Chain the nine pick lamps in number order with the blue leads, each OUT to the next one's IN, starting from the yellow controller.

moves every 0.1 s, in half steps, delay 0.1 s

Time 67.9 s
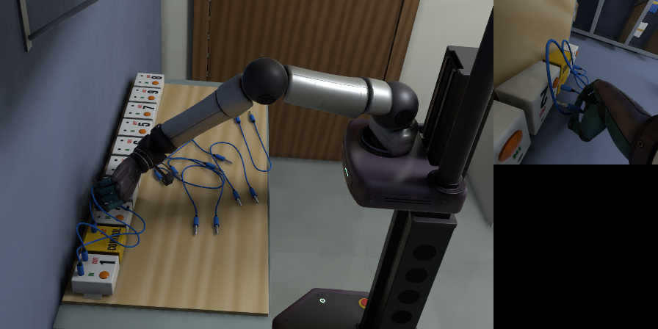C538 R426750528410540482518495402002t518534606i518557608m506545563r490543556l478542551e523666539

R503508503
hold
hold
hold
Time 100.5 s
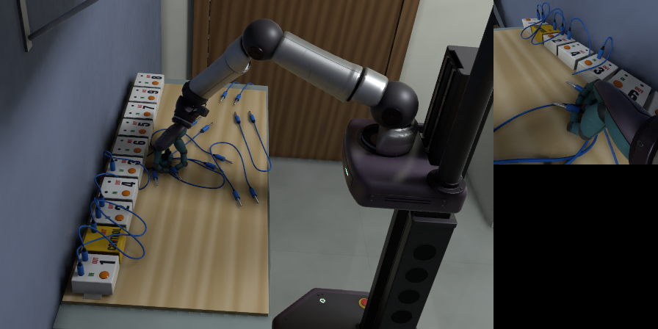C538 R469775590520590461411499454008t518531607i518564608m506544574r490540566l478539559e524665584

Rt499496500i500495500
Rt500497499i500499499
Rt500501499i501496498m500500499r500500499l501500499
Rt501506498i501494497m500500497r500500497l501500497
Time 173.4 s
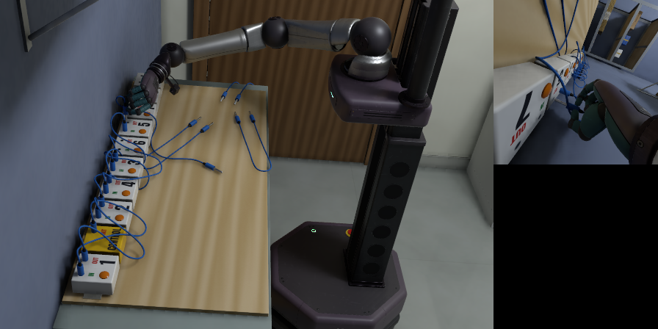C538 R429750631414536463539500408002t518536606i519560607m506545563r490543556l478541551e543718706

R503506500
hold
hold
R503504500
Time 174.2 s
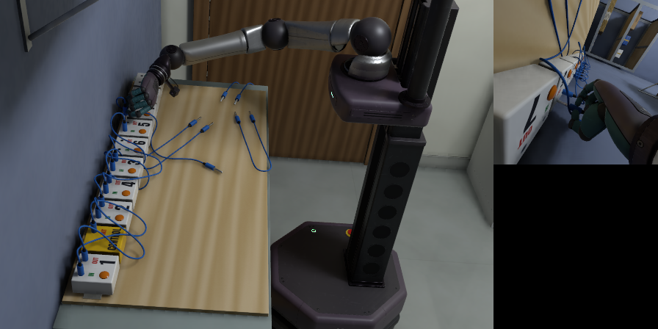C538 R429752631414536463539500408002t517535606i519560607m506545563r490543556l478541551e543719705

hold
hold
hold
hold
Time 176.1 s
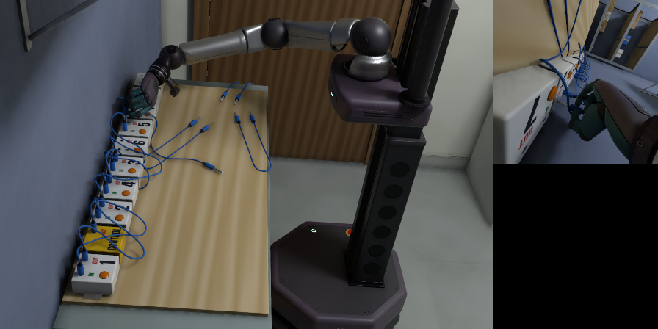C538 R430752631415538464539500408002t517536606i518559607m506545564r490542557l478541552e543718705

R503528500m500500499r500501499
R501534501l500500499
R501538501i506476482
R500544503501500499500
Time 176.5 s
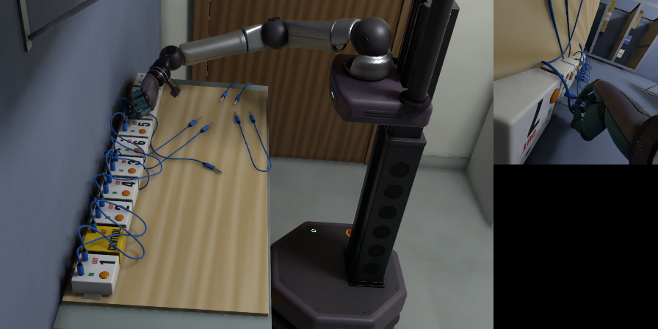C538 R430754631415539464539500408000t513538605i518560608m506545563r490543556l478541551e543718705

R500544503
R500544503e498512493
R501526501
Rt507522485i505479485
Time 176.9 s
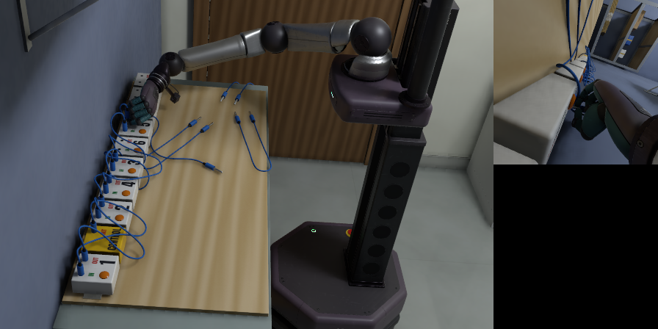C538 R430759631416540464539500408000t513540604i519557607m506545563r490543556l478541551e543721703

hold
hold
Rt507523483i505477483
hold
R504504498t507520485i505479485m500500501r500500501l501500501
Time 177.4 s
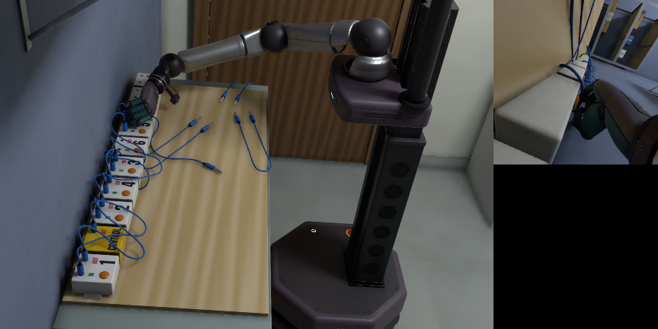C538 R430761631415539464539500408000t514541605i519556607m506545563r490543556l478541551e543721704

R504500498t505509494i502490493m500499505r500500503l501498502
R503498500t504495500i500503499m500499509r500496506l501498505
Rt503489503i499508501m500499506r500497508l501498507
R503490500501500499500t503487503i499510501
R501476499501500496500t502488503i499507501m500500502r500500504
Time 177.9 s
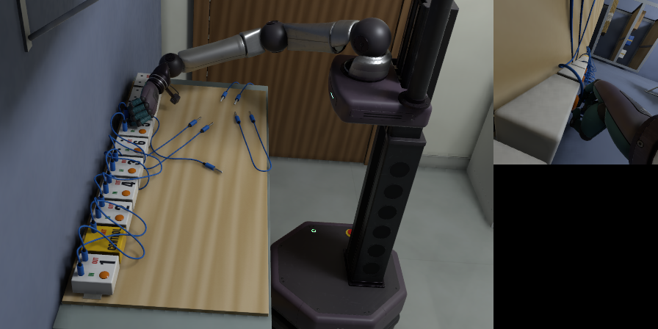C538 R430761631416540464539500408000t517537605i519558607m506544570r490540562l479539556e543720704

R501462499500500494500t502493500i500502500m500500504l500500502
R501456499501500493500
R501460499i500499500
R501474499t499503500
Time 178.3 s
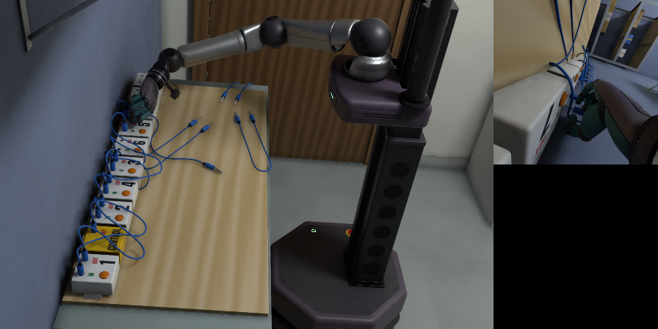C538 R430757631417542464539500408013t518526607i518565608m506543573r490540566l479539559e542716705

Rt499504500
hold
hold
Rt500504499i501495500
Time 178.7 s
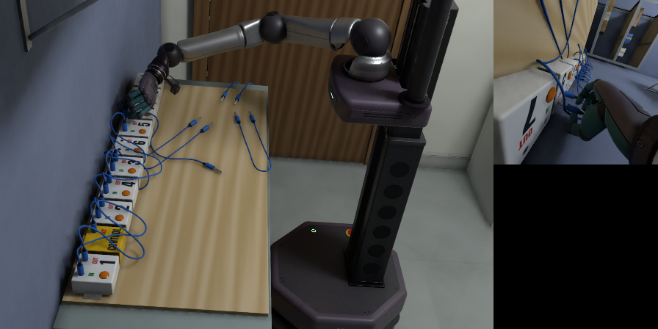C538 R430753631417543464539500408010t518529607i518564608m506543574r490540566l479539560e541713705

hold
Rt500503500i500495500
Rt500502500i500495500
Rt500502500i500495500
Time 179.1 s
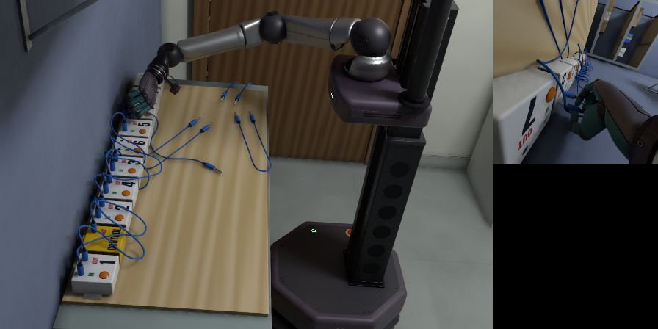C538 R430753631417543464539500408005t518532606i519560608m506543574r490540566l479539560e541713705

Rt500503500i501495500
Rt501508496i502492495m500500499r500500499l500501499
R501498501t502518489i504483487m500500497r500500497l501500497
Rt503525482i505477480
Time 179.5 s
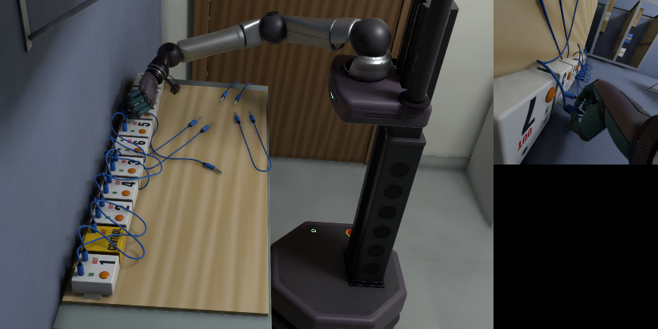C538 R430753631417543464539500408002t518533607i519557609m506544574r490540566l479539560e541713705

Rm500500497r500500497l501501497
Rt504527480i506475480m500500497r500500497l501500497
Rm500500497
R503500500m500500497r500500497l500500498
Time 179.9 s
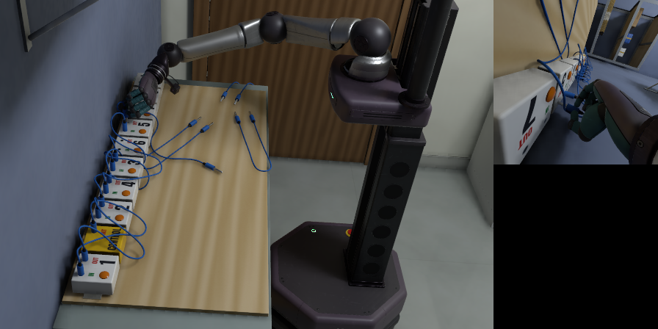C538 R430753631417543464539500408002t518534607i519557608m506544571r490540562l479540556e541713705

R503506500
R504512498t503525481m500500497r500501497l500500498
R503518500
R501522499m500500497l500501498
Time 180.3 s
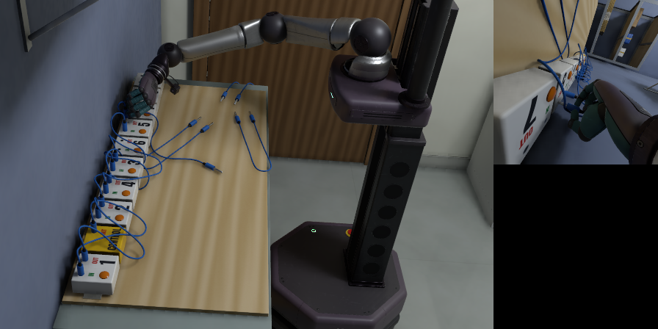C538 R430753631417543464539500408000t518535606i518557609m507544567r490540559l479540554e541714705

R501520499t503525482i506474479r499501499
R501514499
Rm500501498r499501499l500501499
hold
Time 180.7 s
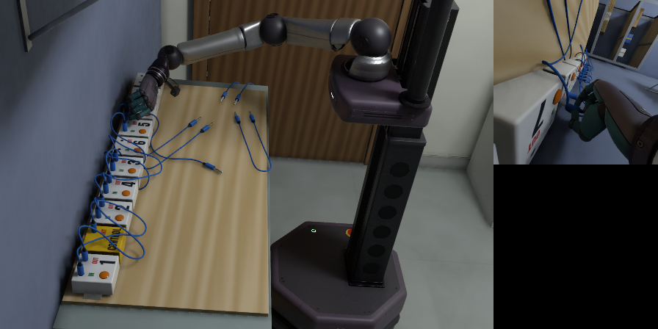C538 R430755631417543464539500408000t518535606i518557609m507544564r490541557l479540552e541715705

R501508499501500499500
Rr500502499l500501500
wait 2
R501512499
R501518499
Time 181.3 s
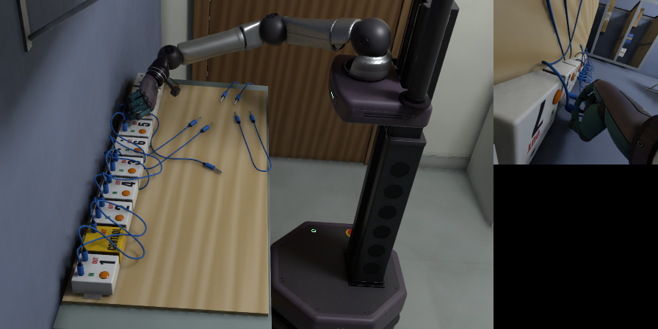C538 R430755631417543464539500408001t517535606i518557609m507545562r490543556l478542551e541715705

R501522499
R501524499
hold
hold
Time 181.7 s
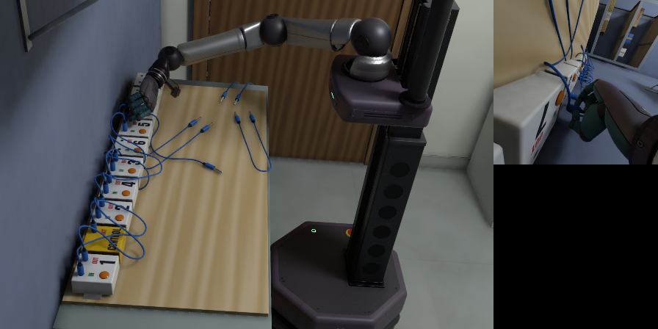C538 R430756631417543464539500408001t516536606i518558609m507545562r490543556l478542551e541716705

hold
hold
R500512497
R500516497t506524483i507474477
R500522497
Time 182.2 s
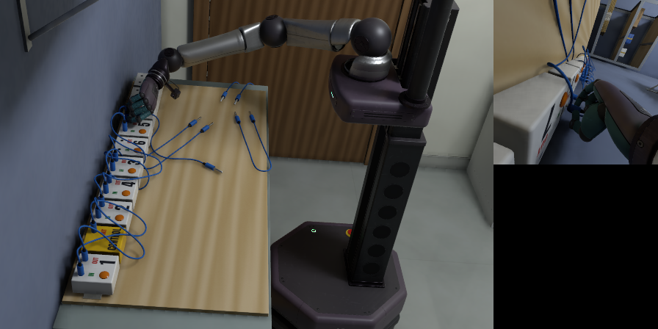C538 R430758631417543464539500408001t516536606i518558609m507545562r490543556l478542551e541716704

R500524497
hold
hold
hold
R500508497t503513493i503485491
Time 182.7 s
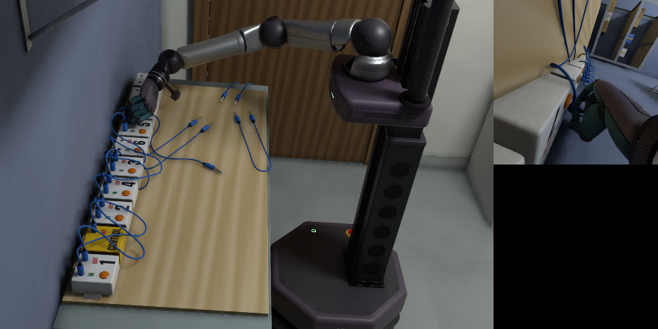C538 R430759631417543464539500408001t516535606i518558609m507545562r490543556l478542551e541717704

R500502497t500500501i500499500
Rt500498500i500502500
Rt500496500i499504500
Rt500492502i499508500m500499503r500499502l500499501
R503498500t501492502i499508499m500499507r500498505l501498505
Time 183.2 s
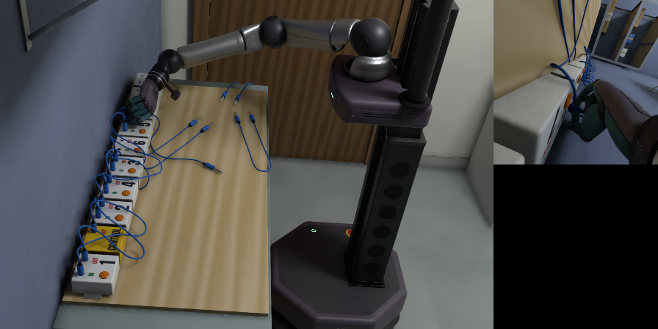C538 R430759631417544465539500408004t516533606i518560609m507545562r490543556l478542551e541717704

R513490504t501497500i500504499m500499509r500499504l500499503
R527484509501502499500t501501499r500498506l501498505
R554470510503506491500i500499500m500500505r500499505l501499504
R578456511507514484500i500499500
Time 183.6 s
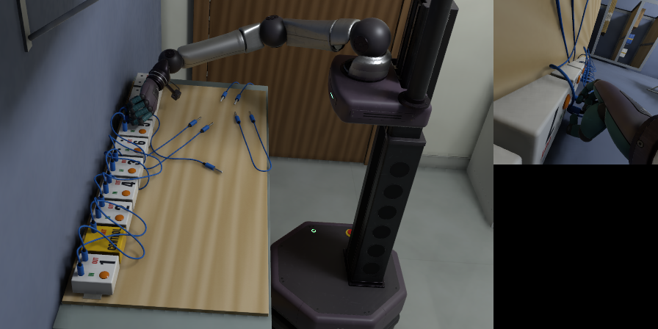C538 R431758631417544465539500408013t517527607i518566608m507543571r490541561l478540555e542716706

R596446498509522470500r500500502
R604446484512532459500r500500502l500500501
R601458467513538449500l500500501
R592470458512542445500
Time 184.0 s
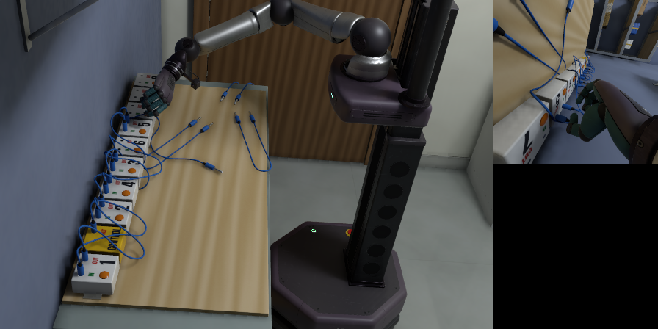C538 R443752632420554474531500405011t517528606i517566608m507543574r490541565l479539558e548697716

R585482452509544442500
R578490447504544440500
R574496446500546442500
R571502443497546442500
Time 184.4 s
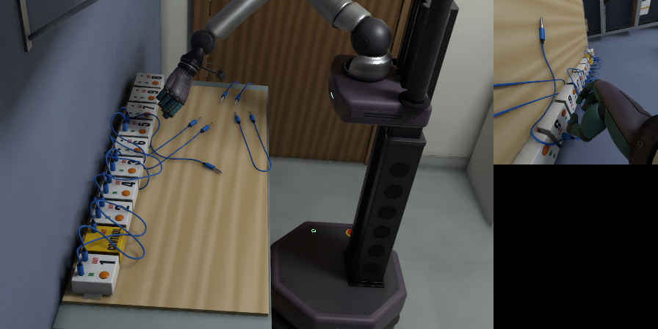C538 R460748625441581497505500400011t517529606i518565608m507543574r490541566l478539559e544661705

R568506441495544442500
R568510438490544444500
R568514438486544442500
R567516439482544444500
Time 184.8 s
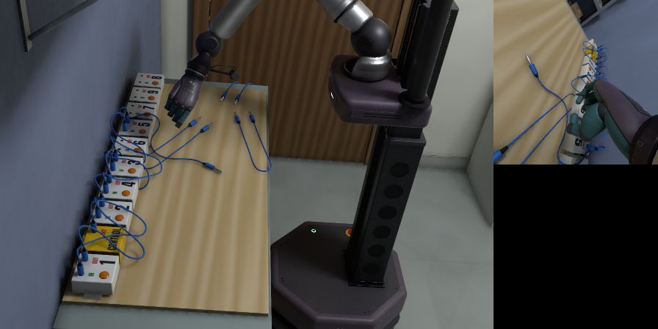C538 R473750615471596506479500402011t517529606i518565608m507543574r490541566l478539559e541644687

R565518441479542447500
R564518445478540451500
R554516455481534459500
R540512467482526469500
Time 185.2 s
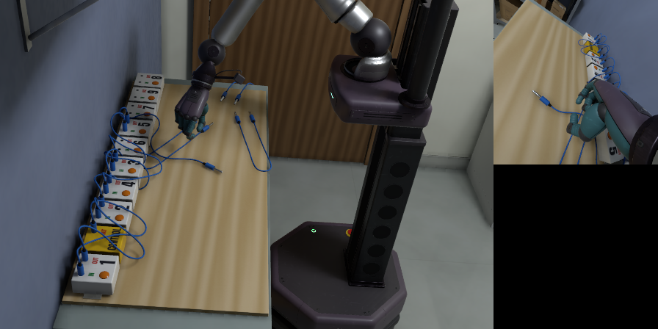C538 R485753605503600498455499411011t517529606i518565608m507543574r490541566l478539559e539642679

R525506480490516482500
R514502491
hold
hold
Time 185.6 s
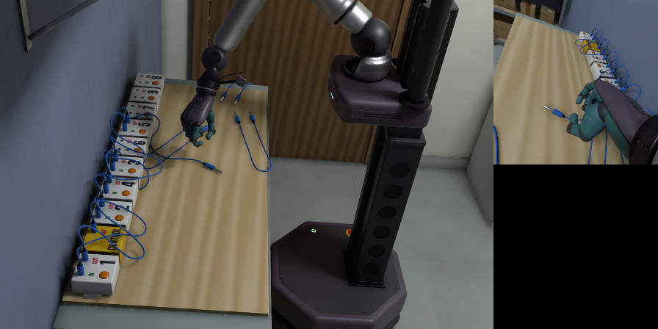C538 R491755600516598490445500417011t517529606i518565608m507543574r490541566l478539559e538644678

hold
R504514498494500492500
R508532494488500483500
R514560491480500472500
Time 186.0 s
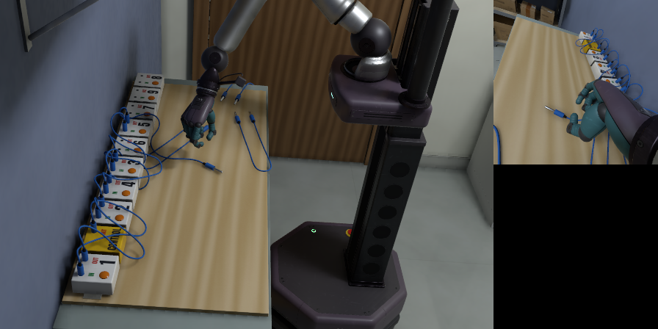C538 R491756600518598488445500417011t517529606i518565608m507543574r490541566l478539559e537645678

R517580488475500468500
R517586491480500472500
R513578493487500482500
R508556497
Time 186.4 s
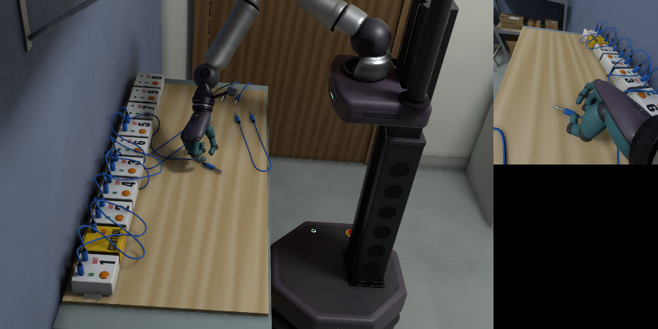C538 R494769597534591477445500417011t517529606i518565608m507543574r490541566l478539559e531661684

R504536498
hold
hold
hold
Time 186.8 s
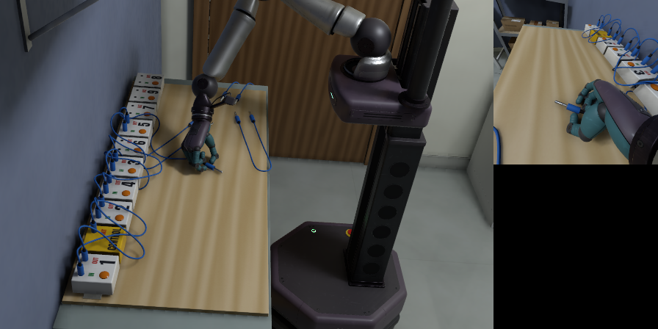C538 R494775597536590475445500417011t517529606i518565608m507543574r490541566l478539559e528670685

hold
Rt500505500i500495500
hold
Ri501495500
Ri501495500
Rt500501500i501495500
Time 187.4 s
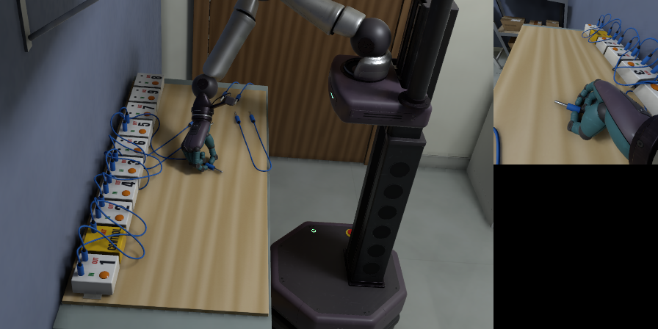C538 R494775597536590475445500417004t517533606i518561608m507543574r490541566l478539559e528670685

Rt500499500i500499500
Rt500500498i500498498r500500499
Rt501504497i501496497m500500497r500500497l501500497
Rt501506497i501494497
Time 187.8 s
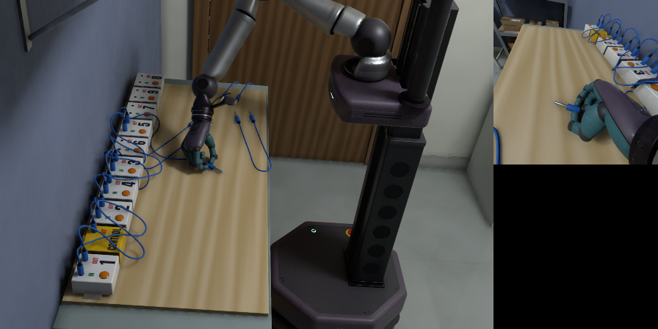C538 R494775597536590475445500417004t517532606i518558608m507543574r490541566l478539559e528670685

Rt501506498i501493497m500500497r500500497
Rt501506498m500500497r500500497l501500498
Ri501493497m500500497l501500498
Rm500500497r500500497l500500498
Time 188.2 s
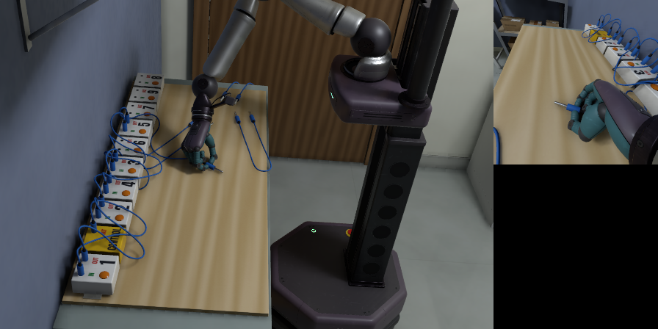C538 R494775597536590475445500417002t518534606i518557608m507543570r490540562l479539556e528670685

Rm500500497r500500497l500500498
hold
Rm500500497r500501497l500501498
R501498501
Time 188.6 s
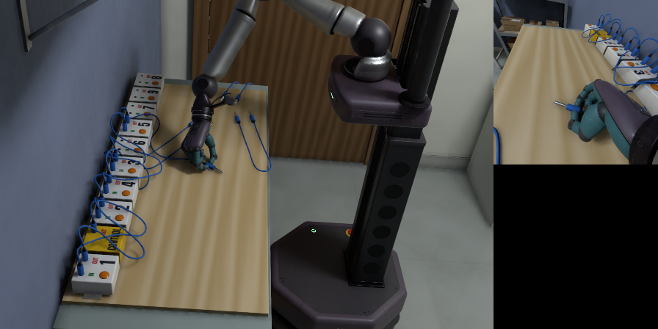C538 R494775597536590475445500417001t518534606i518557608m507543566r490540559l479539553e528670685

R501488501
R499474501501500501500t500506497m500501498r500501499l500501499
R490448502506494508500
R479428502512488520500
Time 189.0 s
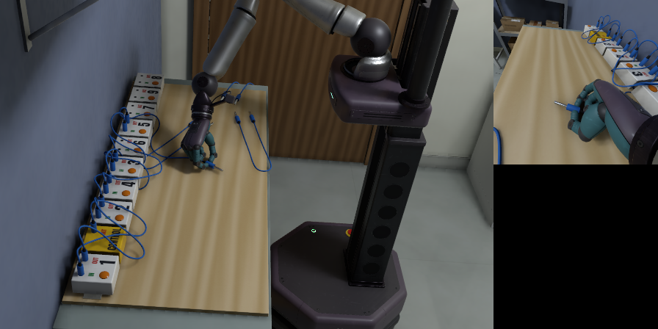C538 R494772597536590476445500417002t518534606i518557608m507544563r490542557l478541552e529668685

R462416502519482532500m500501500r499501499l500501499
R449418501524476545500
R441426501527472550500
R439434503525470555500
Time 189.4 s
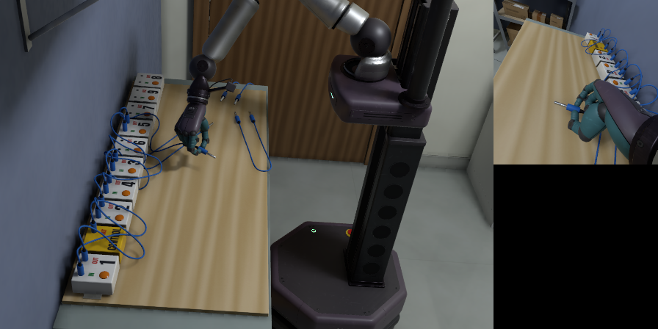C538 R487760598520597489454499411002t518534606i518557608m507545563r490542556l478542551e532655680

R438440504524472556500
R438444507521470559500
R438448507518470559500
R438452507517470560500
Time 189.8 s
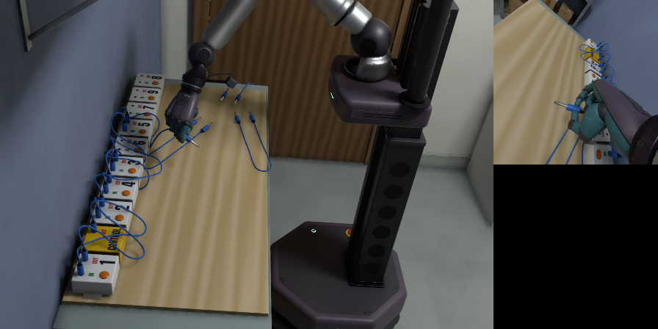C538 R475750599488599503470500405002t518534606i518557608m507545563r490543556l478542551e535644673

R435454507513470562500
R434456508510470562500
R431456509507470562500
R428460509504472562500
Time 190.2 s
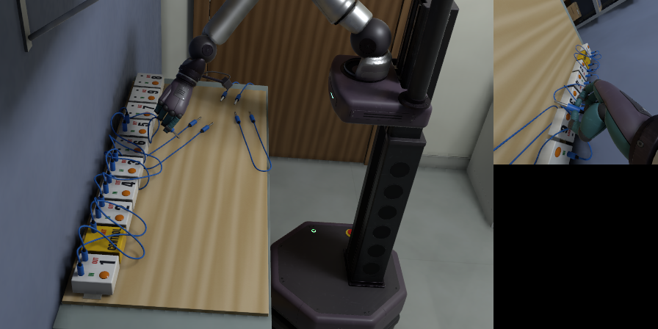C538 R462742600453588505488499401002t518534606i518557608m507545563r490543556l478542551e537642675

R421464505501470562500
R412470502501470562500
R398482499498472559500
R391498495495474554500
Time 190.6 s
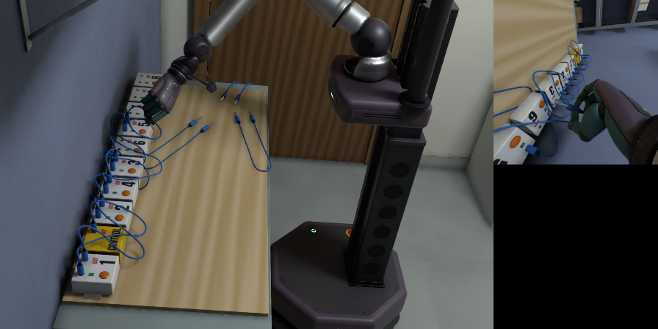C538 R449737600428570497503500400002t518534606i518557608m507545563r490543556l478542551e535653684

R401524496494480544500
R419544497495486534500
R450548500
R477540500
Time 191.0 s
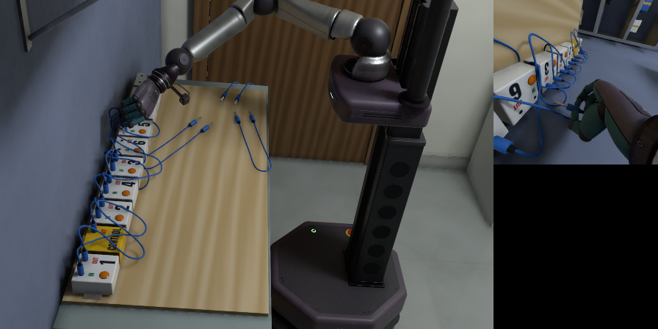C538 R430739598413547485517500401002t518534606i518557608m507545563r490543556l478542551e530685693

R494524500499500504500
hold
R503502500499500501500
hold
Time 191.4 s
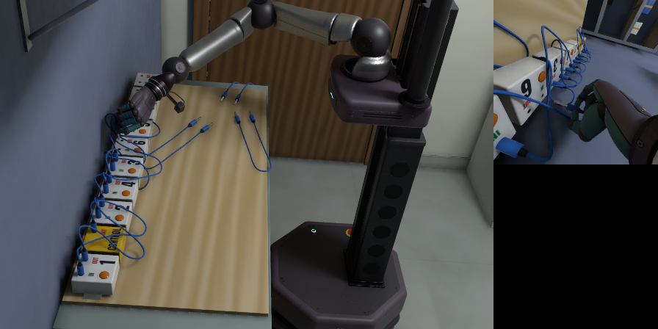C538 R428744598412544484518500402002t518534606i518557608m507545563r490543556l478542551e529696693

hold
hold
R511502508499500504500
R520508514497500506500
R520516514
